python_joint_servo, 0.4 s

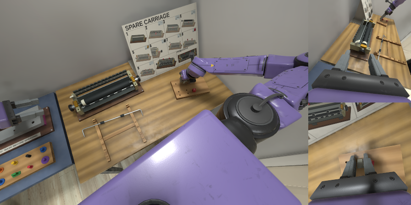R joints 83 100 64 121 35 56 47, 394 -468 846, 36 -14 -92, -38 -92 0, 25. L joints 109 33 20 66 52 -79 78, 596 218 969, 5 -87 -50, -100 -5 0, 56. Torso joints 802. Base. Head -36 63. Camera 102 -38 1498, 37 -27 -89, -59 -81 0
right.servo_j([1.448, 1.743, 1.111, 2.112, 0.610, 0.969, 0.813])
right.gripper.move(0.025)
left.servo_j([1.901, 0.571, 0.349, 1.150, 0.912, -1.376, 1.358])
left.gripper.move(0.056)
torso.move(0.802)
base.move(0.000, 0.000, 0.000)
head.move(-0.628, 1.096)

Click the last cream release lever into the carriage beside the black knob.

right.servo_j([1.446, 1.735, 1.102, 2.106, 0.596, 0.962, 0.830])
left.servo_j([1.900, 0.571, 0.350, 1.149, 0.913, -1.377, 1.359])
